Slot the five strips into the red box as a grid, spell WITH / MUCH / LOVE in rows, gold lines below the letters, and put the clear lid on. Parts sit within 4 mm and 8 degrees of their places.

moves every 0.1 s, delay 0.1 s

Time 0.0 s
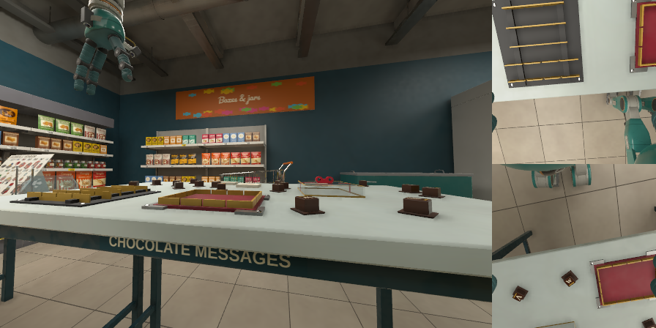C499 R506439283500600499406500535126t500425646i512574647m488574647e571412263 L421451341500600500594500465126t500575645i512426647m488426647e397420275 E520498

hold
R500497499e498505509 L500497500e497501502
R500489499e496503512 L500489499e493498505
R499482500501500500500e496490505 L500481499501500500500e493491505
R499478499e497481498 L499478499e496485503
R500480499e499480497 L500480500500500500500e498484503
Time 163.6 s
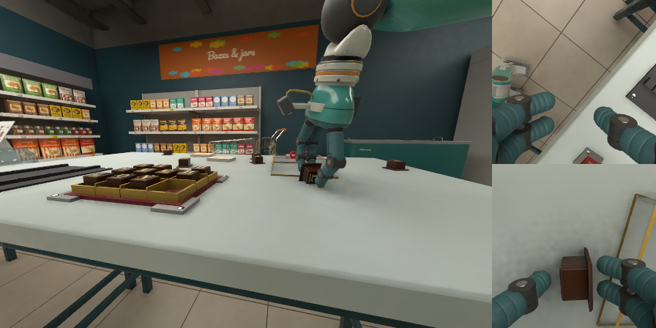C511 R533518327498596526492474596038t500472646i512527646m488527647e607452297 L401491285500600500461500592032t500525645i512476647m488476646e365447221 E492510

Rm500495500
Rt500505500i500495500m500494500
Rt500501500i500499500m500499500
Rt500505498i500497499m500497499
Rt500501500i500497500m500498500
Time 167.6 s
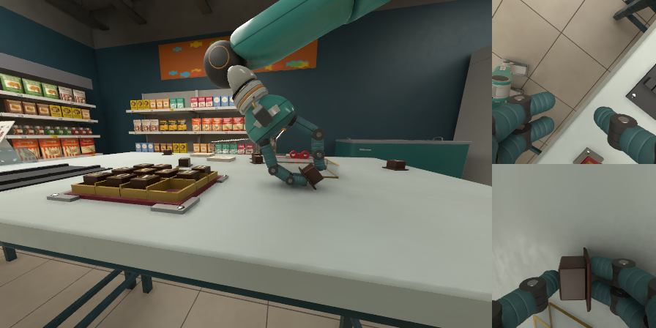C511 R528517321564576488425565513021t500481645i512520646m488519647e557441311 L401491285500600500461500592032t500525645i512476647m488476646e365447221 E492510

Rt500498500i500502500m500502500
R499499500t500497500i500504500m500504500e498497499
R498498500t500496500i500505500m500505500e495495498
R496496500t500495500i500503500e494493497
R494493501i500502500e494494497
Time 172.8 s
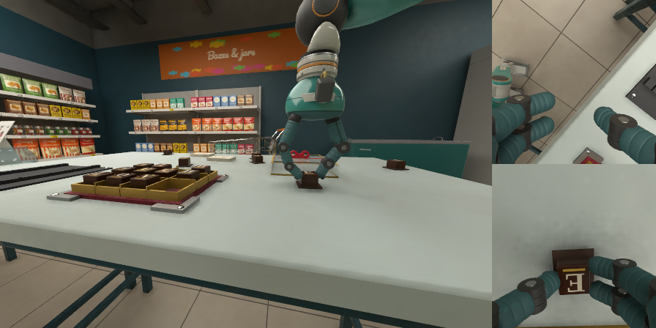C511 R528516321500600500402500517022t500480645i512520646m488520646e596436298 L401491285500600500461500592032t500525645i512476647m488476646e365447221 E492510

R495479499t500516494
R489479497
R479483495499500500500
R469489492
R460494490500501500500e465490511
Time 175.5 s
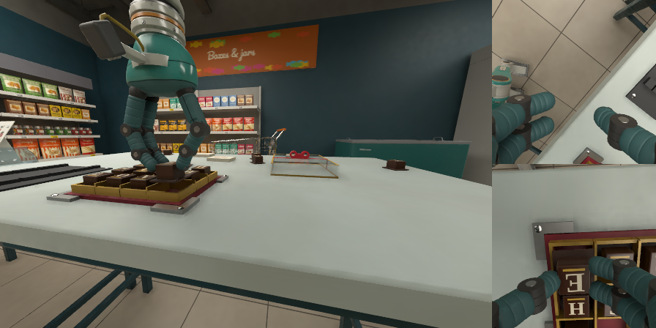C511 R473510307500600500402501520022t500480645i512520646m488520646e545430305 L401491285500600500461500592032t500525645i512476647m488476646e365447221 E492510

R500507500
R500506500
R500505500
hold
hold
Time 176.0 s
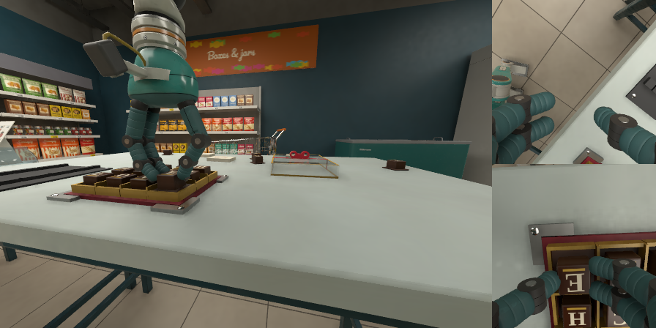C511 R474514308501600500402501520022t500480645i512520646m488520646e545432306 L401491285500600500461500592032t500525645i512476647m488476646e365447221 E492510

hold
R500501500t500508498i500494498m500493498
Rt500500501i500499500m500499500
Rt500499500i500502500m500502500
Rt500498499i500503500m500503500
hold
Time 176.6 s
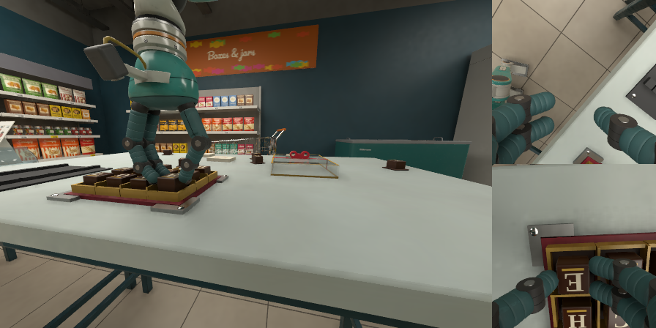C511 R474514308501600500402501520025t500478646i512521646m488520646e545432306 L401491285500600500461500592032t500525645i512476647m488476646e365447221 E492510

R500498500
R500490500t500499500m500501500
R503481501t500497500i500503500m500503500e505489495
R512477505500501500500t500496501
R523478510500503500500m500503500
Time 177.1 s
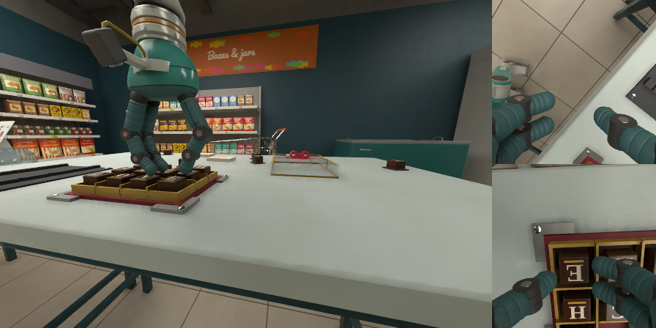C511 R474510308500600500402500520029t500477645i512523646m488523646e546430305 L401491285500600500461500592032t500525645i512476647m488476646e365447221 E492510

R538485516500508500500
R552493521500512500500e549494497
R559498523500516500500e554496494
R561499524500519500500e554500491
R562500525500520500500e553505489
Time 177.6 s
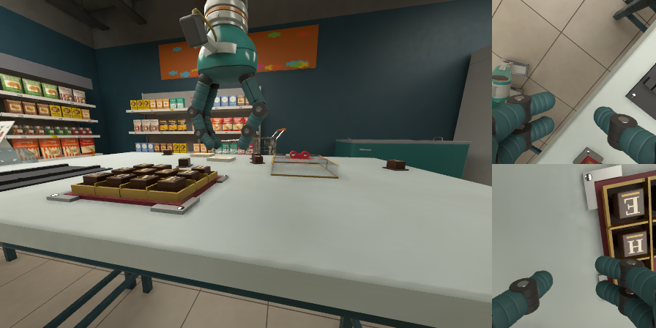C511 R496503317500600500407500537035t500473645i512526646m488526646e568426303 L401491285500600500461500592032t500525645i512476647m488476646e365447221 E492510

R562500526500521500500e550506486
R562500525500521499500e546507484
R562500525500520499500e541508483
R562501526500520500500e538509482
R562500526500520500500e534510482
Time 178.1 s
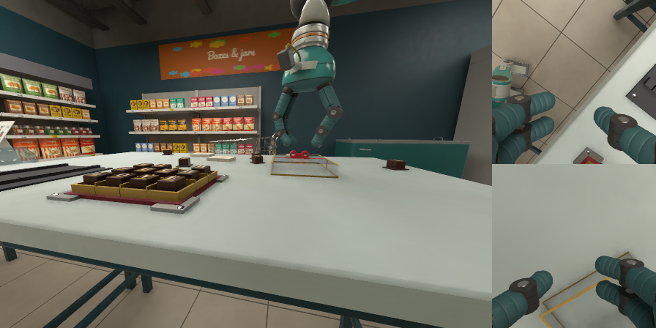C511 R531503331500600500428500570035t500473645i512526646m488526646e595430295 L401491285500600500461500592032t500525645i512476647m488476646e365447221 E492510

R563500525500520499500e529511483
R562500525500520499500e525512485
R562500526500520500500e520510487
R562500526500520500500e515507489
R562500525500520499500
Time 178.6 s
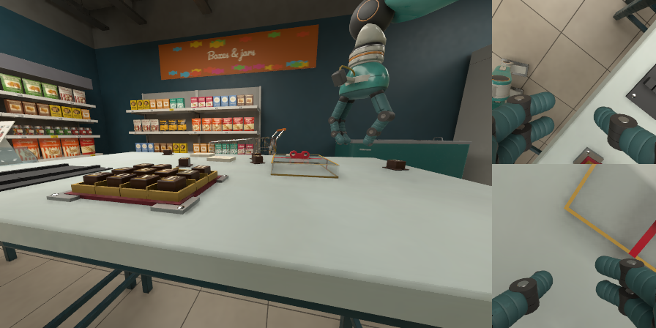C511 R566503345499600500460500592035t500473645i512526646m488526646e611436286 L401491285500600500461500592032t500525645i512476647m488476646e365447221 E492510

R561500525500519499500
R555503523500515500500
R547507520501510500500
R532512514
R518515508501501499500
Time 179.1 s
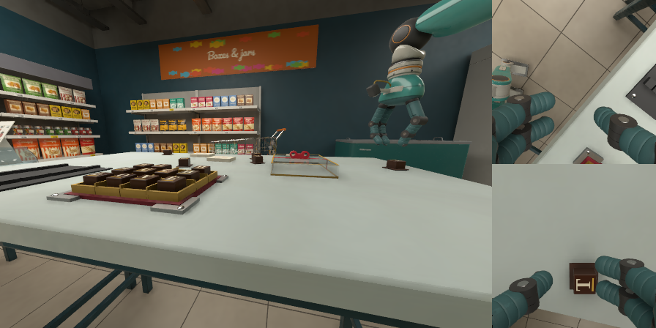C511 R597505357499600499490500599035t500473645i512526646m488526646e615441285 L401491285500600500461500592032t500525645i512476647m488476646e365447221 E492510

R508512504e498501503
R502507501
R499503500
R500502500
hold
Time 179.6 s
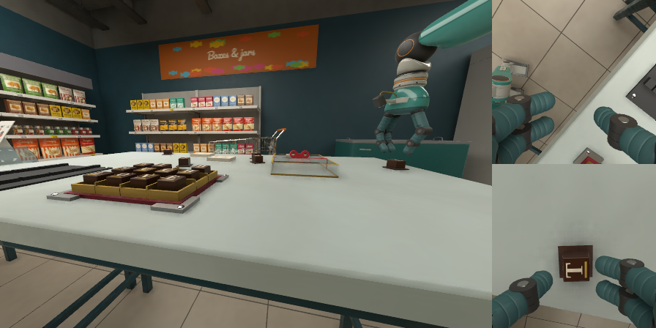C511 R602510360500600500491500600035t500473645i512526646m488526646e615442286 L401491285500600500461500592032t500525645i512476647m488476646e365447221 E492510

hold
hold
R501507501499501500500
R503513501499502500500i500501500
R503515501500502500500t500504499i500497500m500497500
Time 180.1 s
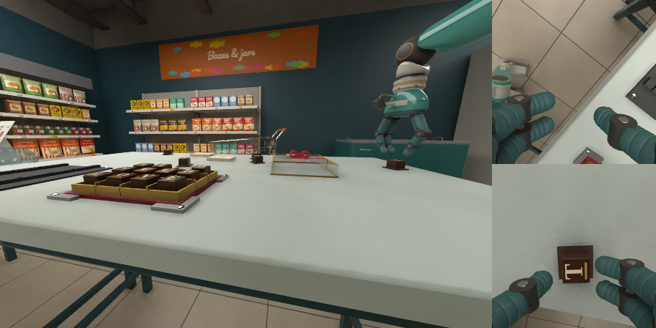C511 R603512360500600499492501600035t500473645i512526646m488526646e614443287 L401491285500600500461500592032t500525645i512476647m488476646e365447221 E492510

R501514501t500503500
R500509500t500505500i500496500m500495500
Ri500496500m500495500
Rt500504500i500496500
R500500500t500501500i500500501m500499500
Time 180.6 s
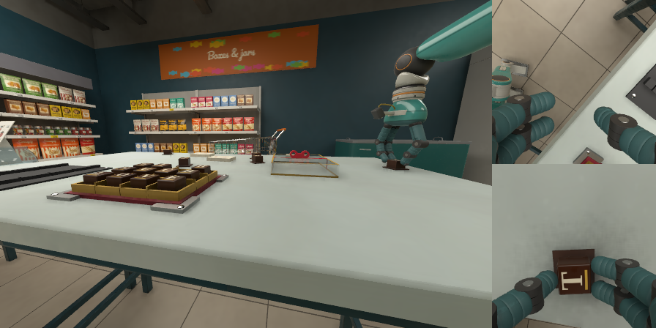C511 R603517360500600500493500600027t500478645i512522646m488521646e614444287 L401491285500600500461500592032t500525645i512476647m488476646e365447221 E492510

Rt500510497i500494498m500493498
Rt500519492i500487495m500486495
R500499500t500521491i500484494m500484494
R500491500t500519492
R499480500t500518493i500485495
R494472499500498500500m500485495
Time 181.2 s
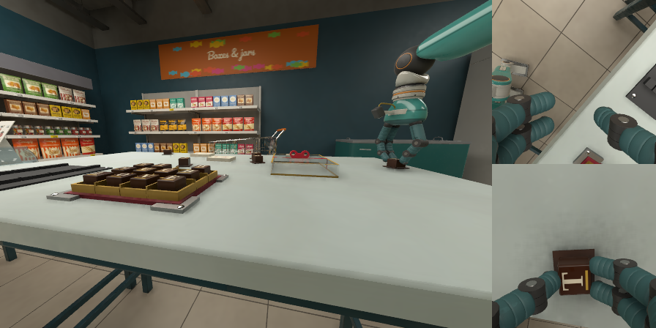C511 R603515360500600500493500600022t500481644i512520646m488520646e614444287 L401491285500600500461500592032t500525645i512476647m488476646e365447221 E492510

R486469497500495500500t500517493
R473474494500489500500e496488498
R460482491500482500500e494488500
R448491489500471500500i500486496m500486496e492491503
R441498488500462500500t500516494e489493507
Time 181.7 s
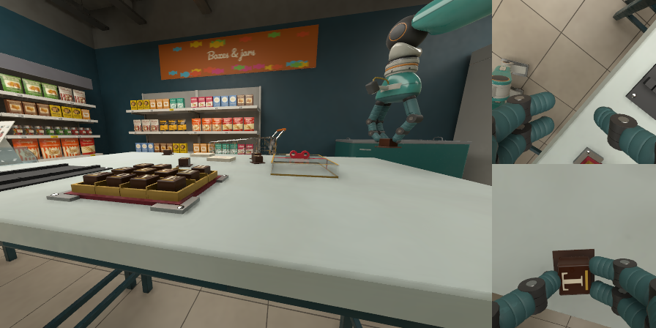C511 R592502358500600500477500597022t500481645i512520646m488520646e613439286 L401491285500600500461500592032t500525645i512476647m488476646e365447221 E492510

R439500487500459500500i500487496e486493510
R438500486500458500500e482493513
R438500486500458501500t500515495i500488496m500487496
R438500487500458501500m500488496
R438500487499458500500t500514495i500489496e470497520
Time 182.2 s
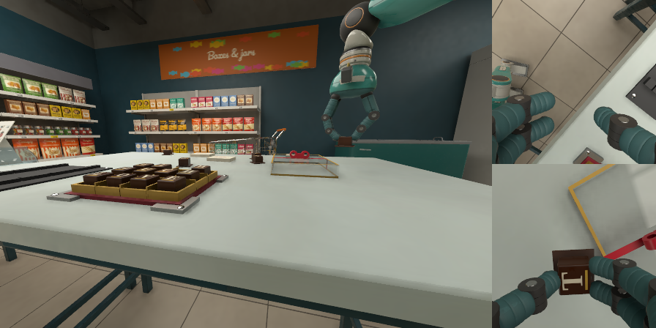C511 R558501351500600500416500554022t500481645i512520646m488520646e604435292 L401491285500600500461500592032t500525645i512476647m488476646e365447221 E492510

R438500487499458500500t500513495m500489496e466495519
R438500487500458501500i500490497e464496518
R438499487500458501500t500512496m500490497e462498517
R438500487500458500500i500491497e458501517
R438500487500457500500e455503516
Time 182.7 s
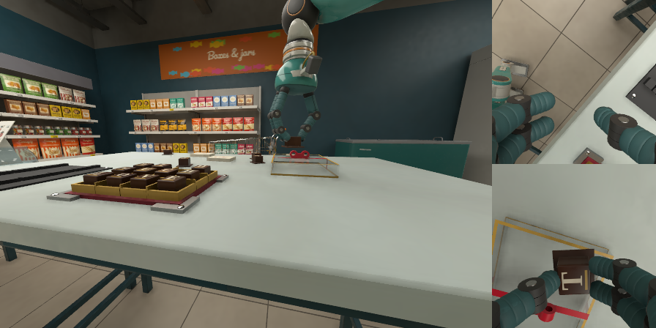C511 R524501343500600498403499476022t500480645i512520646m488520646e585433302 L401491285500600500461500592032t500525645i512476647m488476646e365447221 E492510

R438500487499457501500m500491497e452505514
R438500487499458501500t500511496e449507511
R438501487500459500500e446508507
R439500487501462500500e445508503
R445502488500472500500e450509499
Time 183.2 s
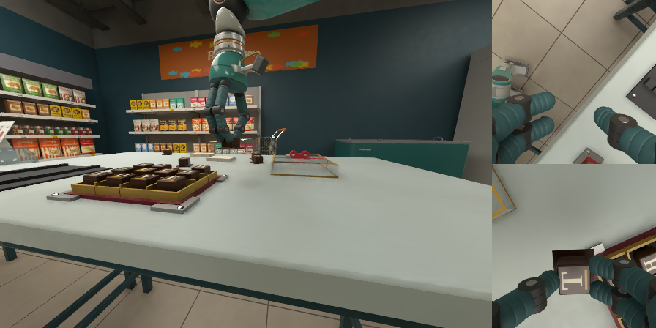C511 R489501336501600497451498413023t500480645i512520646m488520646e557436309 L401491285500600500461500592032t500525645i512476647m488476646e365447221 E492510

R454507490500482501500e457511498
R469513494500491501500e471510498
R483515497501497500500
R494512499
R498508500
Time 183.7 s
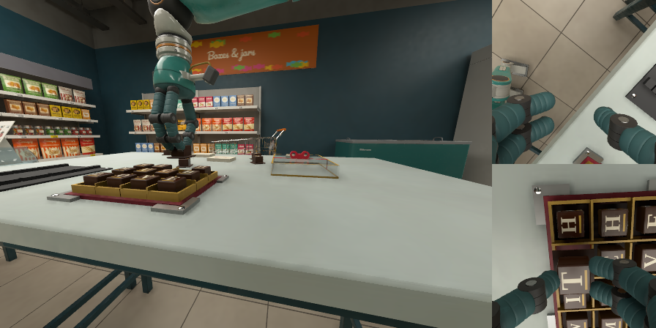C511 R468506331502600498480498402023t500480645i512520646m488520646e537442308 L401491285500600500461500592032t500525645i512476647m488476646e365447221 E492510

R500504500500500501500
hold
hold
hold
hold
R501502501
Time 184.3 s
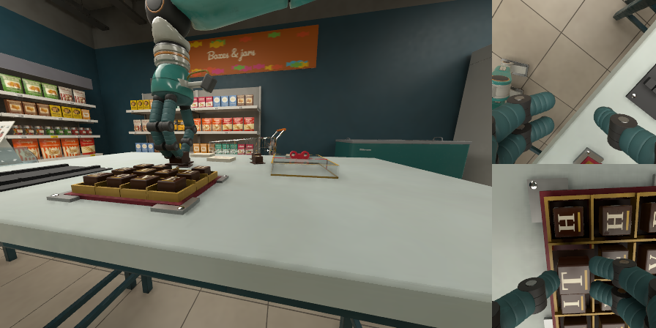C511 R467509331502600498480498402023t500480645i512520646m488520646e537443308 L401491285500600500461500592032t500525645i512476647m488476646e365447221 E492510

R501504501501499499500
R500505501
R499504500
R500505500500500499500
R500506500
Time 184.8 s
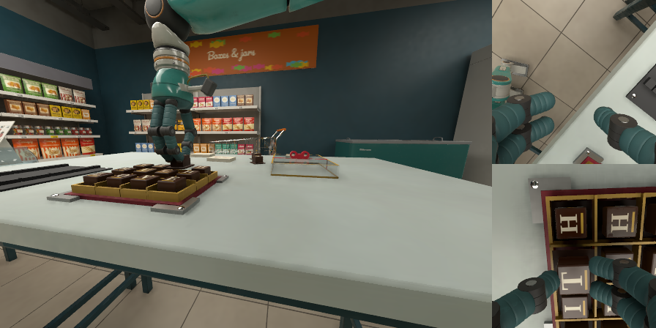C511 R467511332503600499481499402023t500480645i512520646m488520646e537444309 L401491285500600500461500592032t500525645i512476647m488476646e365447221 E492510

R500507500
R500507500
R500506500
R500505500
hold
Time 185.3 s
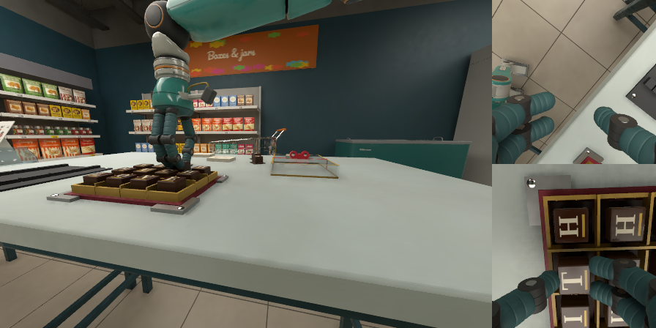C511 R468514332503600499481499402023t500480645i512520646m488520646e536446309 L401491285500600500461500592032t500525645i512476647m488476646e365447221 E492510

hold
hold
R500500500t500506498i500496499m500495499
R500501500t500499500i500499500m500499500
Rt500499500i500502500m500502500
Rt500498500i500503500m500503500
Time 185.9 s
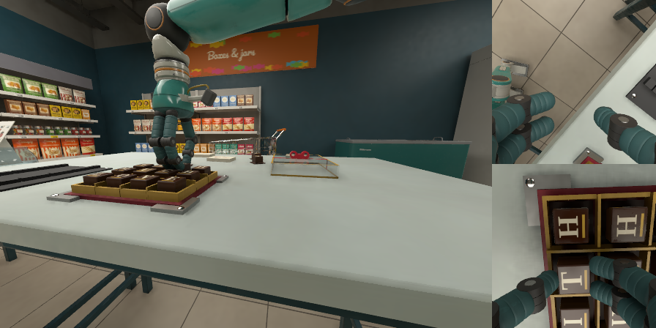C511 R468515332503600499481500402025t500478645i512521646m488520647e536446309 L401491285500600500461500592032t500525645i512476647m488476646e365447221 E492510

Rt500498500i500503500m500503500
R500498500
R500490500m500502500
R502480500t500501500i500498500m500499500
R508474503t500501500e507485497
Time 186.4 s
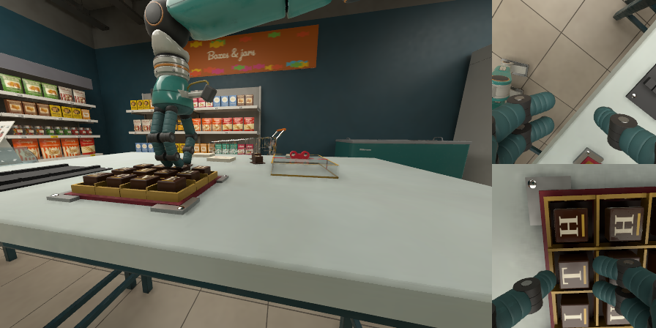C511 R468512332503600499481500402030t500476646i512524646m488523647e536446309 L401491285500600500461500592032t500525645i512476647m488476646e365447221 E492510

R515474506e513483497
R525480510
R534487514500500501500
R542493518
R547498520e541498502
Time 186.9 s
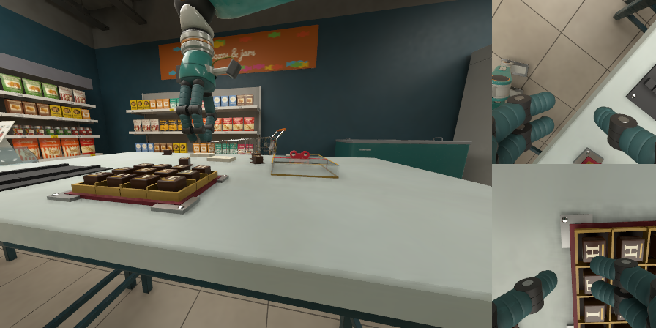C511 R481501337502600499481500402027t500477646i512522646m488522647e546439309 L401491285500600500461500592032t500525645i512476647m488476646e365447221 E492510

R550500521500500500500e542499500
R550499522e540500498
R550500522500500501500e538502497
R550501521
R551500521
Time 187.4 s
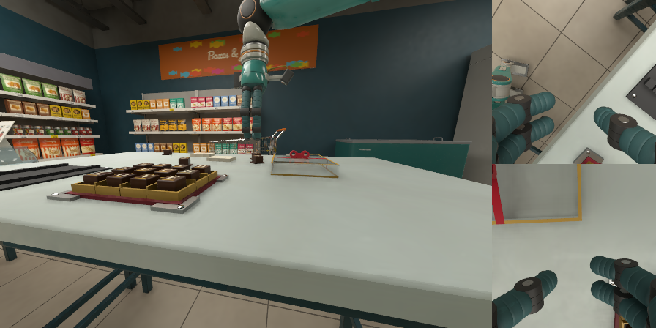C511 R508501349501600499481499402027t500477646i512522646m488522647e569439309 L401491285500600500461500592032t500525645i512476647m488476646e365446221 E492510

R550499521501501500500
R548501520e527503493
R543501519500500500500e522503493
R532502514e514503496
R520505509500500500500e509504498
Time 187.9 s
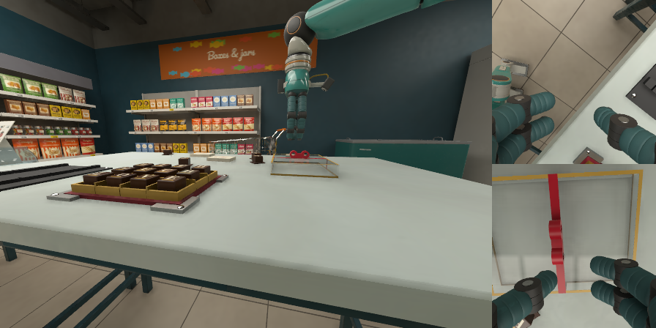C511 R534501360500600500480500402027t500477646i512522646m488522647e585442306 L401491285500600500461500592032t500525645i512476647m488476646e365447221 E492510

R509505504e505503499
R503505501e502502500
R500504500
R500502500
hold
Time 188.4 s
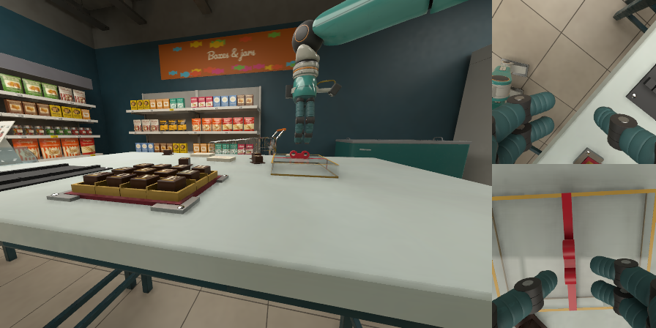C511 R537503361500600500481500402027t500477646i512522646m488522647e588443306 L401491285500600500461500592032t500525645i512476647m488476646e365447221 E492510

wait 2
R500505501
R501511503
R501515503
R500515502t500504500i500497500m500496500
R500514501t500503499i500498499m500498499
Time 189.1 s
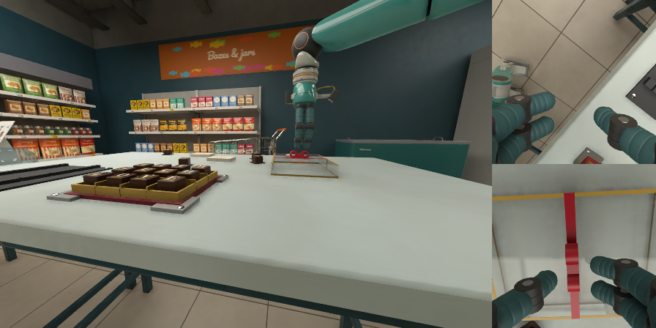C511 R538508362500600500480500402027t500477646i512522646m488522647e588445306 L401491285500600500461500592032t500525645i512476647m488476646e365447221 E492510

R500512500t500503500i500497500m500497500
R500507500t500505500i500496500m500495500
R500503500500501500500
R500501500t500504500i500496500m500495500
Rt500505500i500496500m500495500
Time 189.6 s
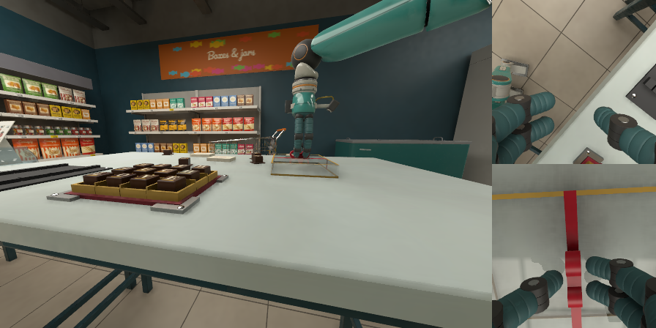C511 R538513362500600500480500402017t500483645i512517646m488517647e588448307 L401491285500600500461500592032t500525645i512476647m488476646e365447221 E492510

Rt500505500i500496500m500495500
Ri500496500m500496500
Rt500501500i500501500m500499500
Rt500504498i500499499m500497498
Rt500507496i500496498m500494497
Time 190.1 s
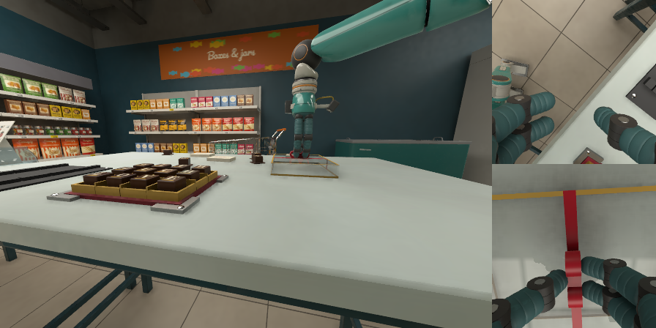C511 R538513362500600500480500402010t500486646i512514646m488513647e588448307 L401491285500600500461500592032t500525645i512476647m488476646e365447221 E492510

Rt500509496i500494498m500493497
R500498500
R500489500t500507497
R499479500e498489497
R496472498e497486496
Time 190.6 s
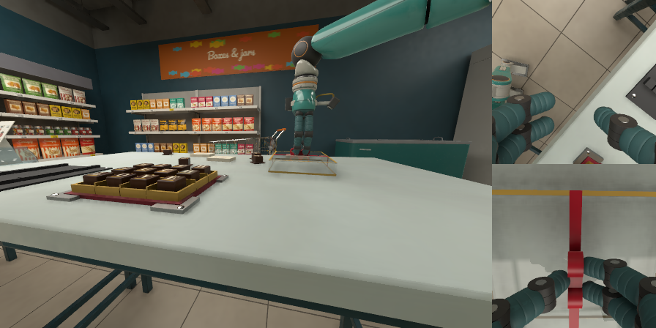C511 R538510362500600500480500402007t500488645i512513646m488512646e588447307 L401491285500600500461500592032t500525645i512476647m488476646e365447221 E492510

R491469495500502500500t500504499i500496499m500495499e494485497
R481475490500508500500t500505498m500495498
R472484485500513500500t500506498i500495498m500494498
R469492484500517500500t500508497
R470496485500519500500m500494498
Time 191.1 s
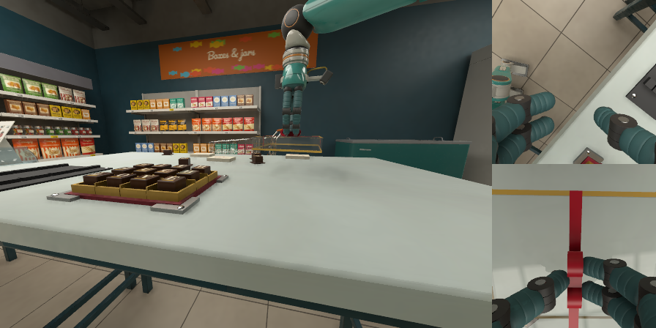C511 R528497357500600500466500406008t500488645i512513646m488512646e584440306 L401491285500600500461500592032t500525645i512476647m488476646e365447221 E492510

R471499485500519500500i500495498e485492501
R471500484500518500500i500494498m500493498e484491501
R471500484500519501500e485493501
R471500485500519501500e482494502
R472500485499519500500
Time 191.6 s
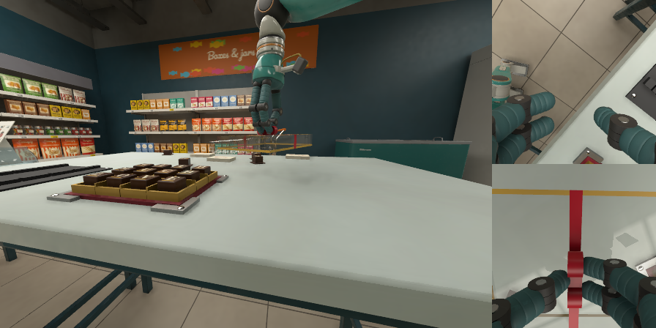C511 R512497349500600501435501424007t500488645i512513646m488512647e575436307 L401491285500600500461500592032t500525645i512476647m488476646e365446221 E492510

R471499485500519500500
R471500485500519500500
R471500485500519500500
R471500485500519501500e477493499
R471500485500519501500e475492498
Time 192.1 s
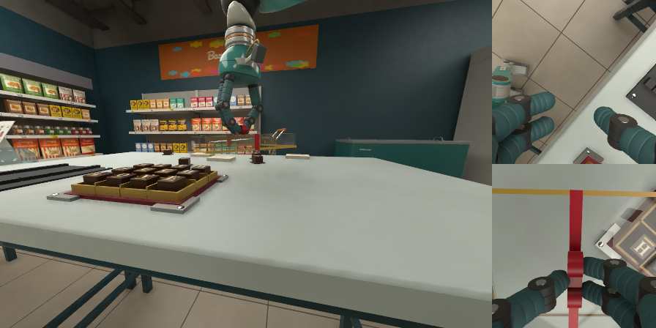C511 R496497340501600501412501452007t500488645i512513646m488512647e564434307 L401491285500600500461500592032t500525645i512476647m488476646e365447221 E492510

R471500485500519500500
R471499485500519500500
R471499485500518500500
R471500485500518500500
R471500485500519500500e473496494
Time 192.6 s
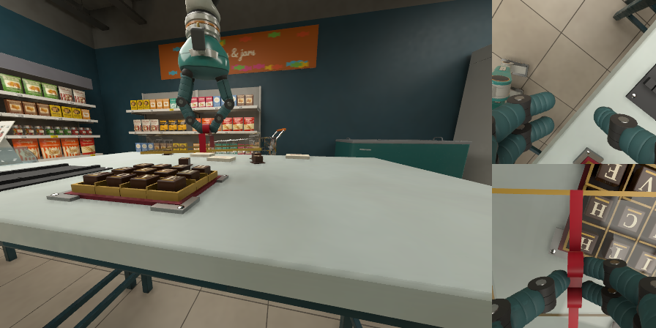C511 R480497332501600501401501486007t500488645i512513646m488512647e551431306 L401491285500600500461500592032t500525645i512476647m488476646e365447221 E492510

R471500485500519500500e472495492
R468502483500518500500e470497491
R467505483500515501500e469502493
R474510486500510501500e476504495
R484513492500505500500
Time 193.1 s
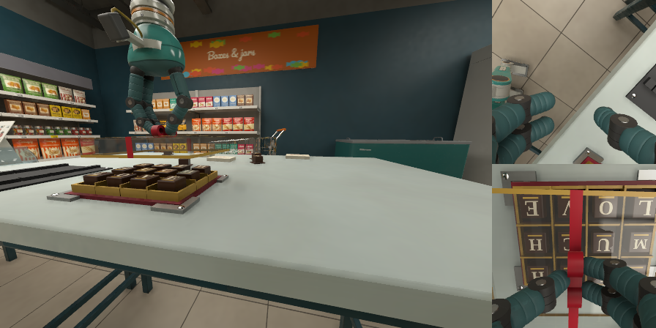C511 R463499323501600500402501518007t500488645i512513646m488512647e535430302 L401491285500600500461500592032t500525645i512476647m488476646e365447221 E492510

R492511497
R498508499
R500504500
hold
hold
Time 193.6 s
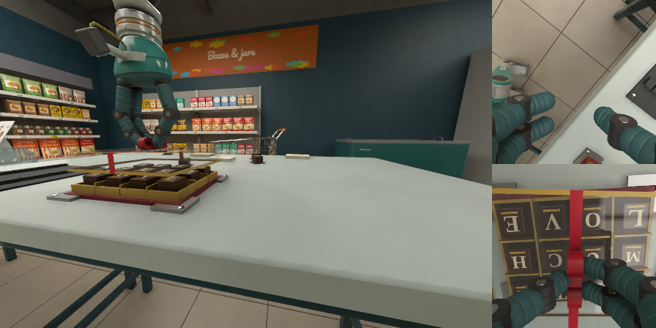C511 R460503322502600500402501521007t500488645i512513646m488512647e530432301 L401491285500600500461500592032t500525645i512476647m488476646e365447221 E492510

hold
hold
R500499499502496501500
R500499498503492502500
hold
R501501500500498500500
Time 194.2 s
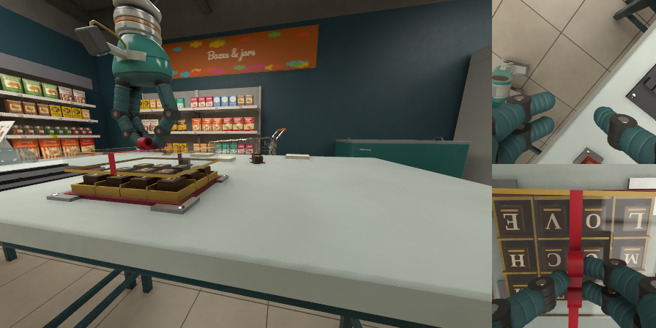C511 R460503321500600503401499515007t500488645i512513646m488512647e531431301 L401491285500600500461500592032t500525645i512476647m488476646e365447221 E492510

R500501500
hold
hold
hold
R500501501500499500500
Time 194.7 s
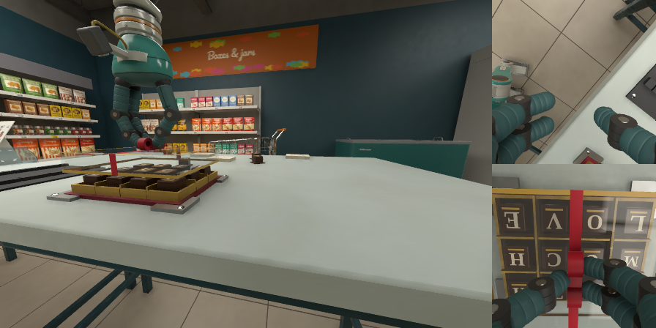C511 R460503321500600503401499513007t500488645i512513646m488512647e532432302 L401491285500600500461500592032t500525645i512476647m488476646e365447221 E492510

R500502501499498500500
R500503501
R500502500
R500502500500501500500
R500503500
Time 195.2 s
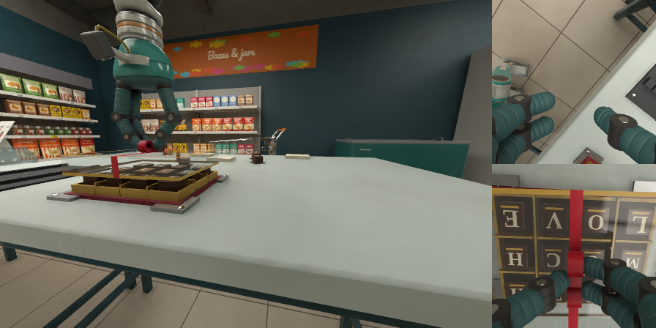C511 R460504322500600502401500512007t500488645i512513646m488512647e531433302 L401491285500600500461500592032t500525645i512476647m488476646e365447221 E492510

R500503500500501500500
R500503500500501500500
R500505500
R500507500
R500508500
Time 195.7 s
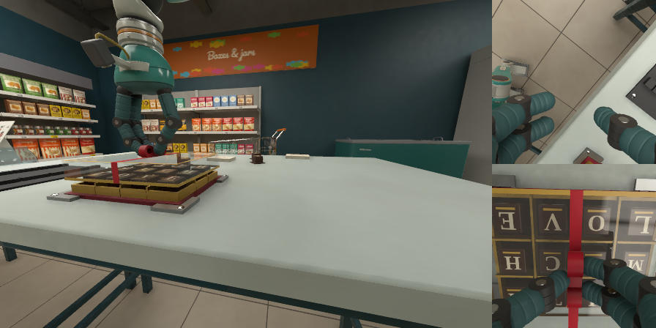C511 R460507322500600502401500513007t500488645i512513646m488512647e531433303 L401491285500600500461500592032t500525645i512476647m488476646e365447221 E492510

R500508500
R500507500
R500506500e499499499
R500505500
R500503500
